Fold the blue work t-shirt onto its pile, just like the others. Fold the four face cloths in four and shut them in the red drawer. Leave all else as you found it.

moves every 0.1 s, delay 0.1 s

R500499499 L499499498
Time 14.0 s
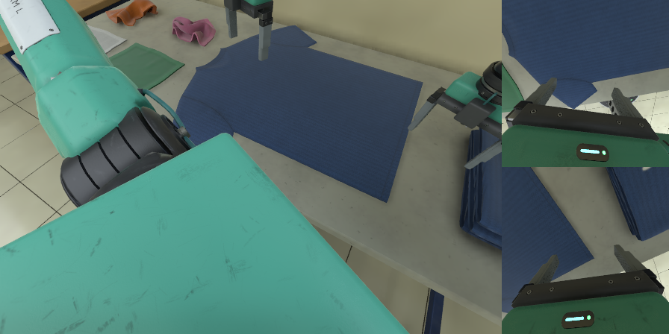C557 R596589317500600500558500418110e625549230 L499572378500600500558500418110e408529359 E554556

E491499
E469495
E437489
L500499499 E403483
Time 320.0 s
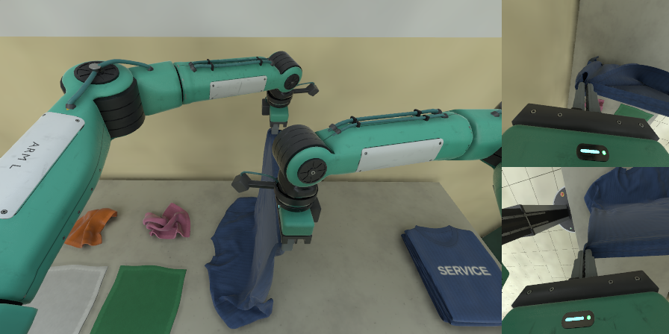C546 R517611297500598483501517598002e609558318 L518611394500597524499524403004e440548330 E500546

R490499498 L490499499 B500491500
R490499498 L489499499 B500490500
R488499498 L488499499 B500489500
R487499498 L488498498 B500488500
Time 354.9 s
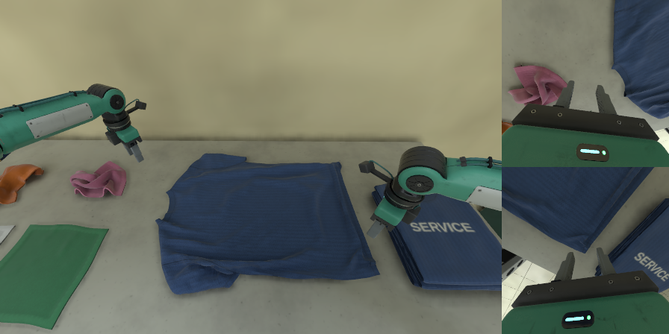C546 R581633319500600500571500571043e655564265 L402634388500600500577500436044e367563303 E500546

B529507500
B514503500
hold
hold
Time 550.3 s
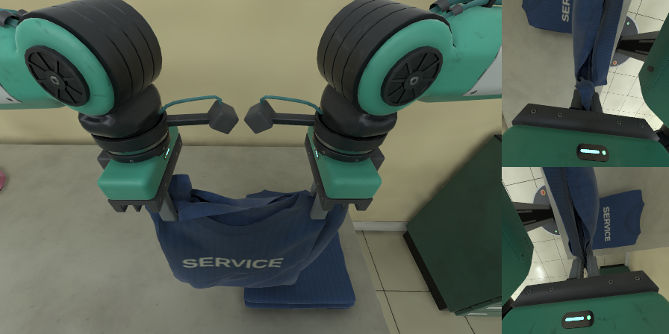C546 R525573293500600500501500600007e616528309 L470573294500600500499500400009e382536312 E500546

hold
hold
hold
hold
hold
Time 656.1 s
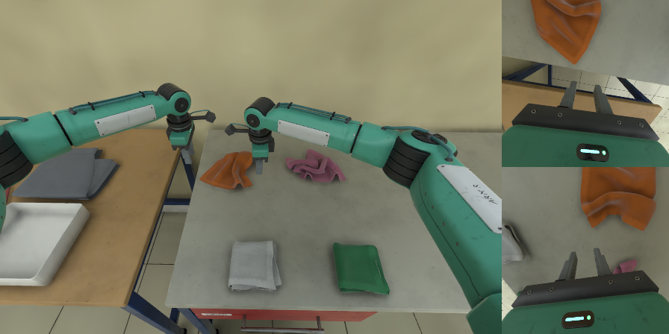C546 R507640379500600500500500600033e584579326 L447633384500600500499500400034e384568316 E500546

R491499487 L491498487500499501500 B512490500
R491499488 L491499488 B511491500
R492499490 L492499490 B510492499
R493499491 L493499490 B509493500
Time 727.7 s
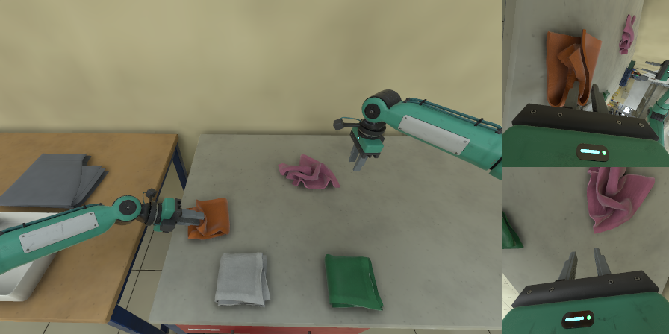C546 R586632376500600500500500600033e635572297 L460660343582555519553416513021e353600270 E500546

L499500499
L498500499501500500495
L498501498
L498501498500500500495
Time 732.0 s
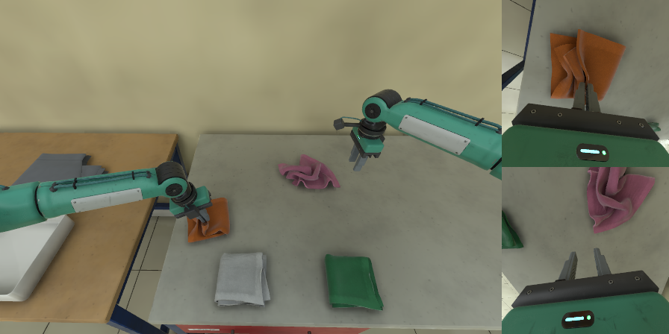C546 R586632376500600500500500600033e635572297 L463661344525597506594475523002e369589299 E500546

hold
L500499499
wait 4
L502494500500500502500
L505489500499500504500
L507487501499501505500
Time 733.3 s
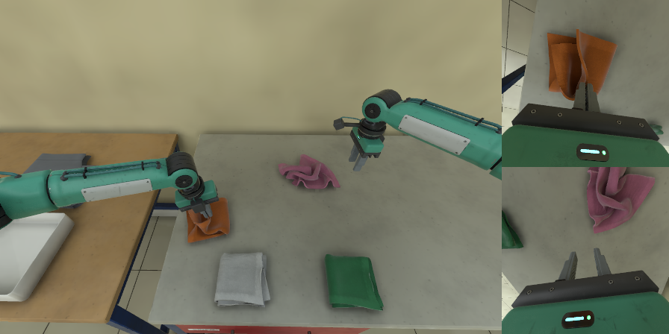C546 R586632376500600500500500600033e635572297 L467654345514599504596485523002e375585306 E500546

L505488500499500506500e513491513
L503493500
hold
L499500499
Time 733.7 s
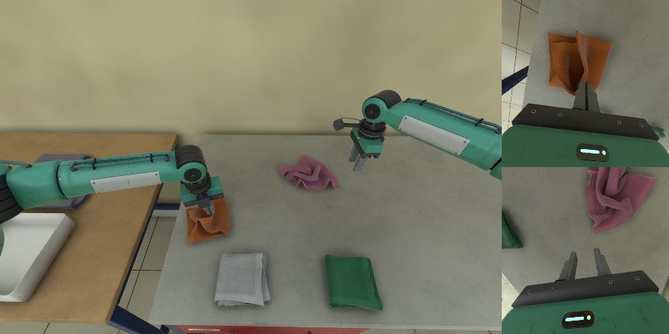C546 R586633376500600500500500600033e635572297 L468652345509600503597491523002e378584309 E500546

hold
hold
hold
L506493501499500502500
L512488502498500504500
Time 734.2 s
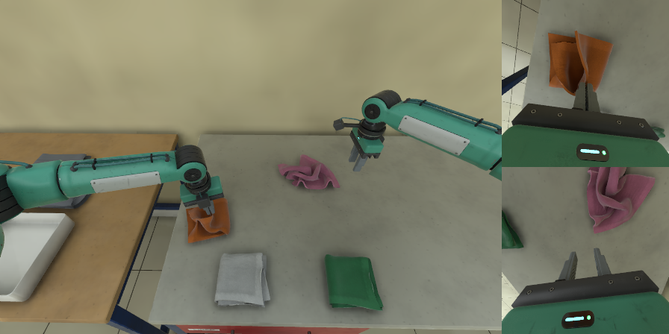C546 R586633376500600500500500600033e635572296 L468652345509600503597491523002e378584309 E500546

L516486503499500504500
L516488503499500504500
L516491503499500504500
L516493503499500505500
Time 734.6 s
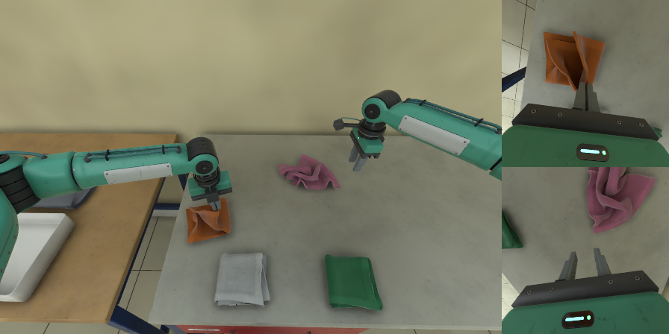C546 R586633376500600500500500600033e635572296 L475647347503600500597497524002e387581316 E500546

L516497503499500506500
L516499504498500507500
L517500504498500508500
L517500504498500508500e533495515
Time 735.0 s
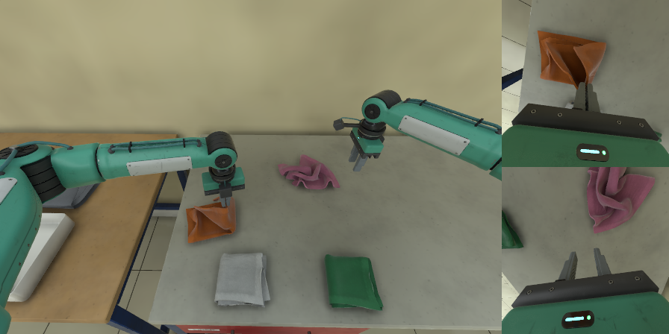C546 R586633376500600500500500600033e635572296 L481646348496600498597505524002e396581320 E500546

L518500503499500508500
L516500503499500507500
L510501502499500505500
L503500501
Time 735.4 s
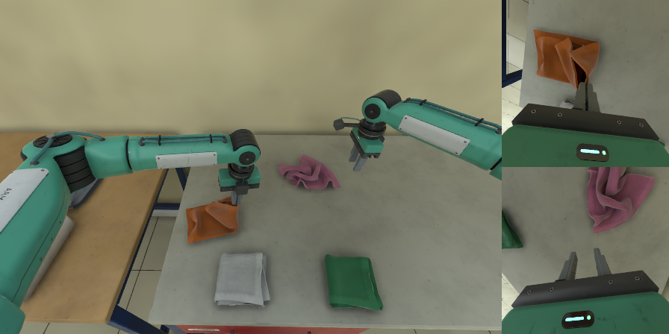C546 R586633376500600500500500600033e635572296 L488646350485599496596516523002e409579325 E500546

hold
hold
hold
hold
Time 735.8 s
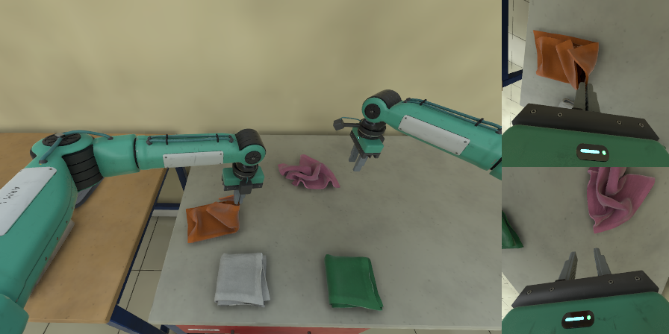C546 R586633376500600500500500600033e635572296 L489646350483598496596518523002e411579326 E500546

hold
hold
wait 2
L510503501499500505500
L520508504497500511500
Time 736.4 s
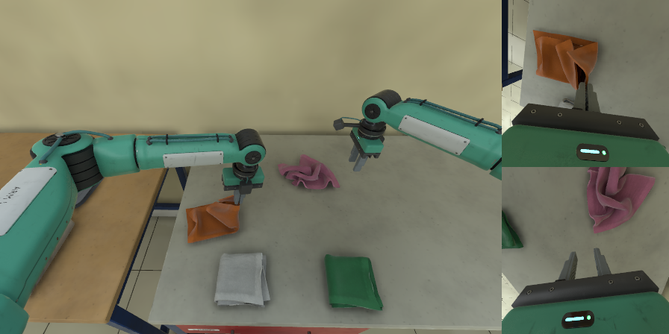C546 R586633376500600500500500600033e635572296 L490647351482598496595518524002e414579327 E500546

L526511505496500514500
L524513505497500515500
L522516505497500514500
L520520505497501514500
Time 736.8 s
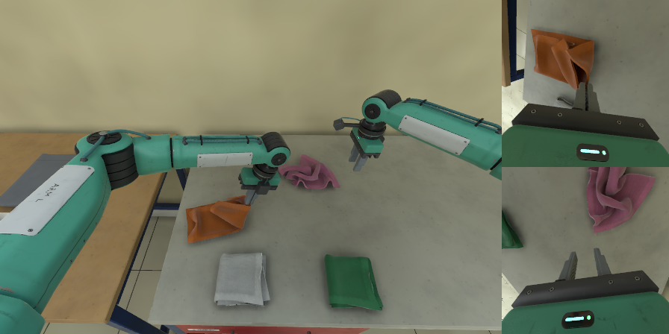C546 R586633375500600500500500600033e635572296 L499651353466593491591536522002e431581329 E500546

L519521504497501515500
L518520504497500515500
L515517503498500511500
L512514502499501507500
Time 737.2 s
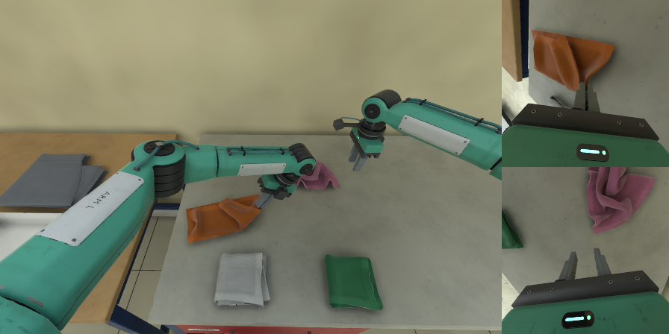C546 R585633375500600500500500600033e635572296 L507660355447583486581555520002e455586326 E500546

L510511501499501505500
L509510501499500505500
L508508502499500506500
L506506501499500505500
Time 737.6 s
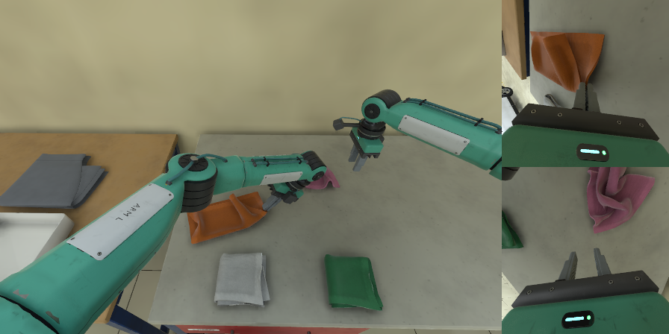C546 R585633376500600500500500600033e635572296 L513666356438577484575564518002e474591318 E500546

L503502499500500503500
hold
hold
hold
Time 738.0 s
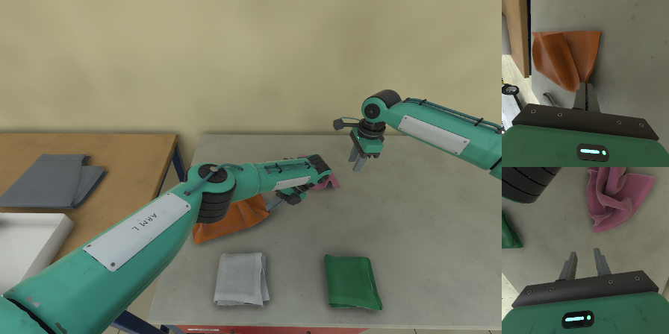C546 R585633376500600500500500600033e634572297 L514667357435575484572567518002e477592316 E500546

hold
hold
hold
hold
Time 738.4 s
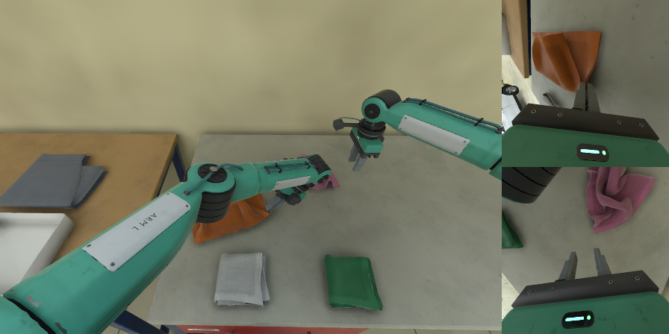C546 R585633376500600500500500600033e635572297 L514667357436575484572566518002e477592316 E500546

hold
L499500498
L500501498500500500510
L501500498500501500507
L500498499501501499508
L500497499501500498500
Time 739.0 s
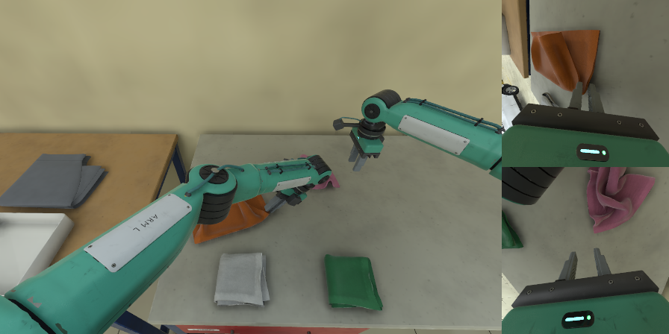C546 R585633376500600500500500600033e635572297 L515668357435575484573566517011e478592316 E500546

L500496500501500497500
L506495500502500493500
L512493502503500489504e488490507
L514491503503500486500e486488510
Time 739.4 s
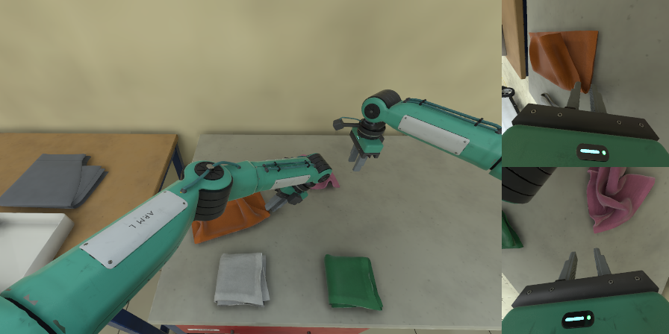C546 R585633376500600500500500600033e635572296 L517666357441580486577560519023e473590319 E500546

L514488503503500485500
L508480501503500485500
L501471500504500484506
L496465500504499483500
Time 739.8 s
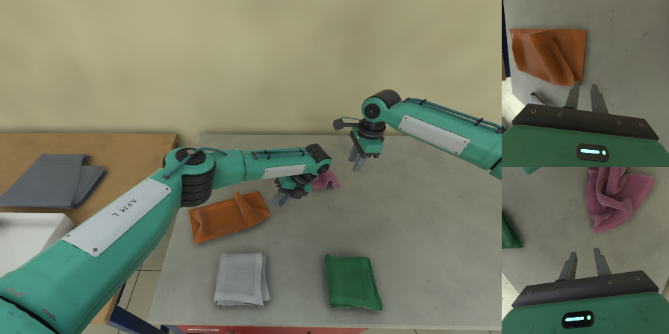C546 R585633376500600500500500600033e634572296 L522660358459591490588542521029e460584325 E500546

L494463500504499484500
L490468498503500489500
L485476496501500493500e468488505
L476480494500500495500
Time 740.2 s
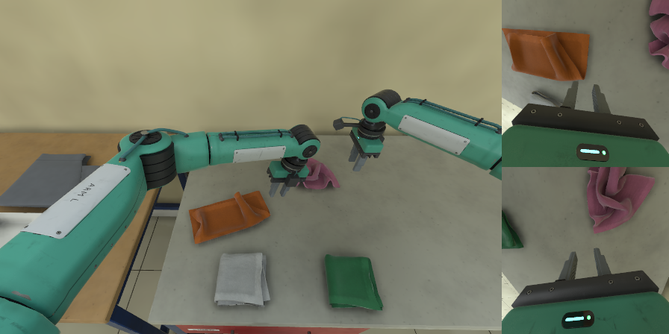C546 R586632375500600500500500600033e635572296 L519646358478597495595523523028e443578329 E500546

L467481493501500496503
L459483491501500496500
L454484490501500496503
L451486489500500496500e447493493
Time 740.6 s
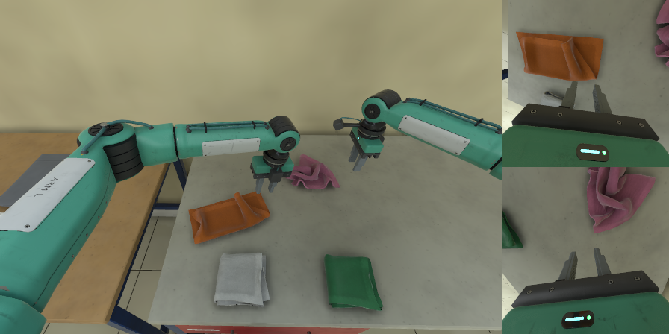C546 R585633375500600500500500600033e635572296 L507640356483599497596517523031e428576330 E500546

L450489489500500496500
L450492490501500496500
L451495491501499496500
L454498492500499497500
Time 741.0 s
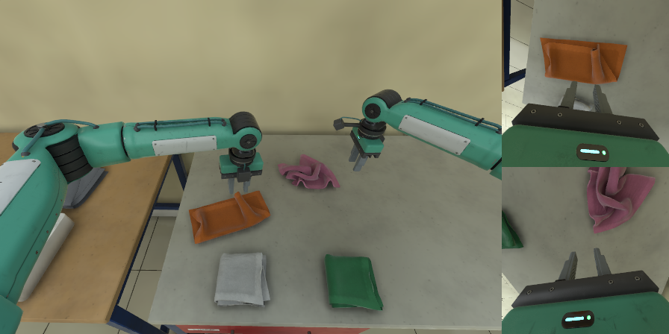C546 R586632375500600500500500600033e635572296 L487635352490599498597511523033e405573325 E500546

L455500492500500498500e458498480
L455501492500500498500e459496478
L454502493501500497500
L453505493501500497500
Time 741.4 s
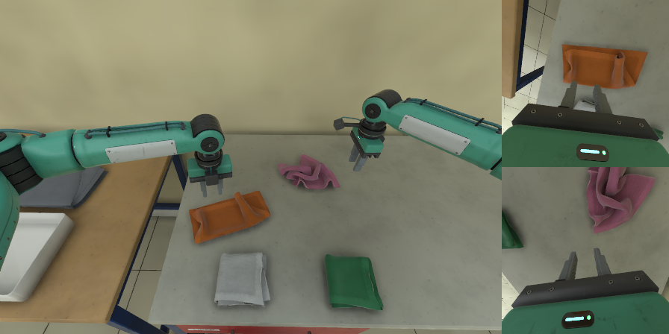C546 R586632376500600500500500600033e635572296 L466635349494600499597506524033e381573314 E500546

L452506493500500497500
L452508494500500497500
L455509495501500498500
L471507495501500499500
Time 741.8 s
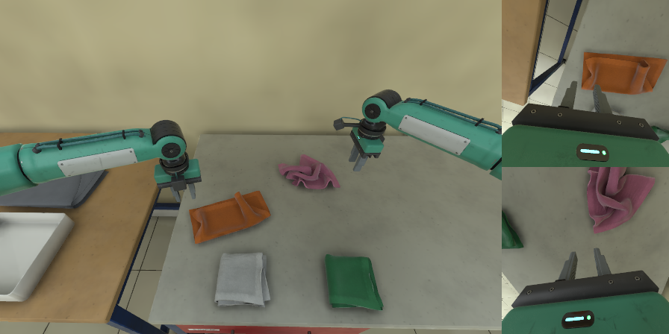C546 R586632376500600500500500600033e635572296 L449638347499600499597501524033e369573304 E500546

L489502498
L499499499
hold
R497499499 L501499499500501500500
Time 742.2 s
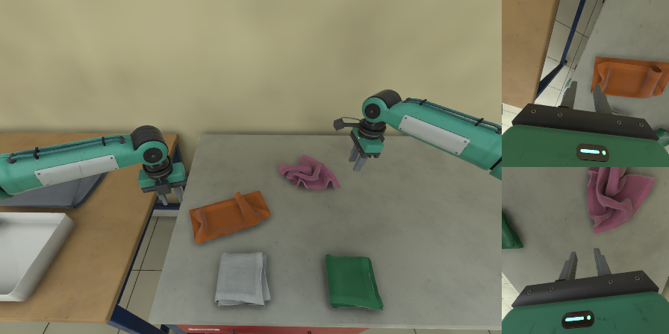C546 R586632376500600500500500600033e635572297 L442640346500600500597500523033e363574298 E500546

R482499499500498500500 L502501500500507500500e503498504
R466500499500497500500 L503504502499513499500
R458502499499496500500 L504505503499517499500
R458503499499496500500e478502520 L504506503499517499500
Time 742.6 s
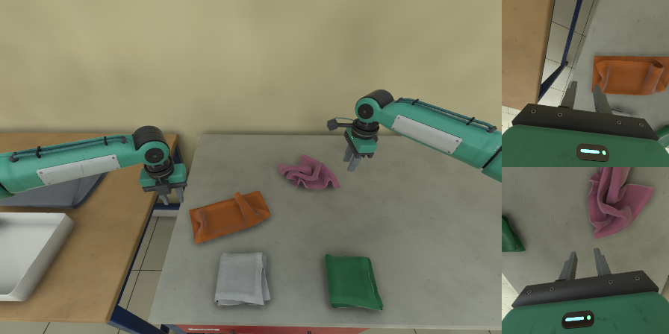C546 R577633376500600500497500600033e630574302 L443641347500600499599500511033e364574300 E500546

R460503499499496500500 L504505503500517500500
R462503498500496500500 L504505503500517500500
R462505498500496500500 L504506504500517499500
R463506498500496500500 L504507504500517499500
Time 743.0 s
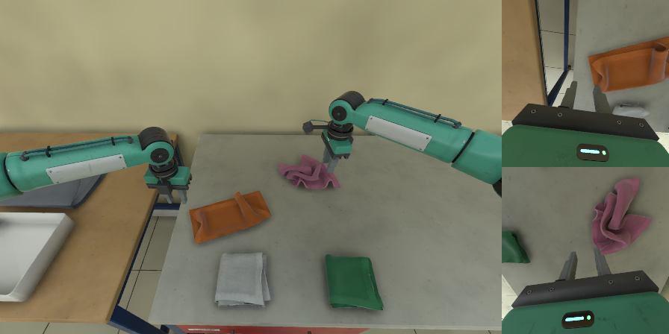C546 R560635376500600498491502600033e622575309 L444643349500600498599499486033e367575301 E500546

R465506499499496500500 L504507504500517499500
R466506499499495500500 L504507505499517500500e508500508
R468507499500496500500 L504506505499517500500
R469508499500496500500e476503513 L503506505500517499500
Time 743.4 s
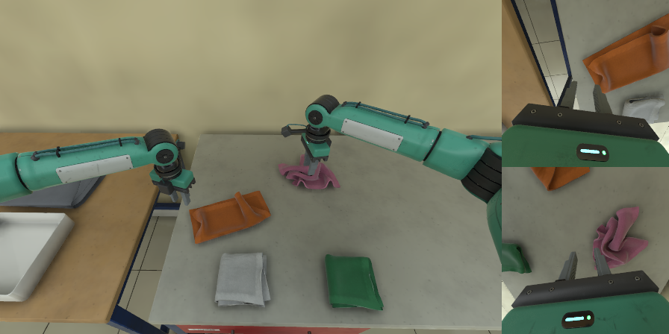C546 R547637376501600497486503599033e615577313 L446646351501600497594498465033e369575303 E500546

R471508498500496500500 L503507505500517499500
R472507498500496500500 L503508505500517499500
R473509498499496500500 L503508506500515499500
R474510499499497500500 L503508506500514499500
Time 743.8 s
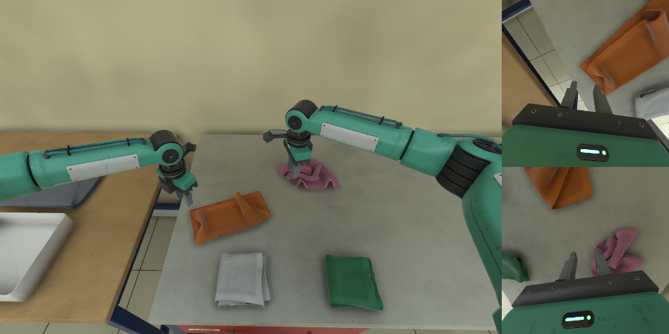C546 R535641376501600497480503598033e606578318 L447650353501600496582497443033e371576305 E500546

R475511499500497500500 L503508507500514500500
R476512499500497500500 L503509506500514500500
R477514499500497500500 L503509507500514499500
R477515498500497501500 L503509508500514499500
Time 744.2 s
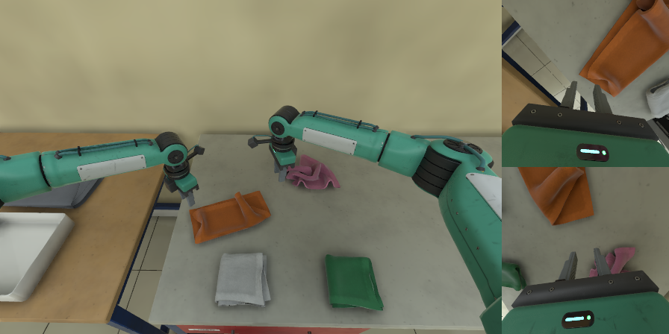C546 R523647376502600496475505597033e594583322 L448654357501600495567496426033e374579307 E500546

R479517498500497501500 L503510508500514499500
R480518498500498500500 L503511508500514499500e510504507
R481518499500498500500 L502511508501513499500e509501507
R482518499500497500500e478507503 L502510509501513499500e510503507
